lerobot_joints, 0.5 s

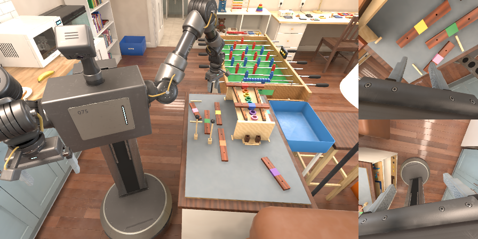R joints 140 25 -94 126 -76 46 -165, 359 -145 381, 0 0 -100, 0 -100 0, 110. L joints 27 147 -129 111 -4 27 -105, -165 636 180, 0 0 -100, 31 -95 0, 50. Torso joints 746. Base. Camera 764 92 866, -70 24 -67, 33 95 0
{"right_j1.pos": 139.5, "right_j2.pos": 25.4, "right_j3.pos": -93.6, "right_j4.pos": 125.9, "right_j5.pos": -75.5, "right_j6.pos": 46.3, "right_j7.pos": -164.7, "right_grip.pos": 100, "left_j1.pos": 27.4, "left_j2.pos": 146.7, "left_j3.pos": -128.6, "left_j4.pos": 111.3, "left_j5.pos": -3.6, "left_j6.pos": 26.6, "left_j7.pos": -105.1, "left_grip.pos": 46, "t1.pos": 746.2, "forward.pos": 0.0, "left.pos": 0.0, "turn_left.pos": 0.0}

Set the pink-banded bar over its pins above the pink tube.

{"right_j1.pos": 139.7, "right_j2.pos": 25.4, "right_j3.pos": -93.4, "right_j4.pos": 126.0, "right_j5.pos": -75.5, "right_j6.pos": 46.5, "right_j7.pos": -164.5, "right_grip.pos": 100, "left_j1.pos": 27.3, "left_j2.pos": 141.9, "left_j3.pos": -145.1, "left_j4.pos": 125.1, "left_j5.pos": 11.0, "left_j6.pos": 10.2, "left_j7.pos": -130.4, "left_grip.pos": 46, "t1.pos": 745.5, "forward.pos": 0.0, "left.pos": 0.0, "turn_left.pos": 0.0}
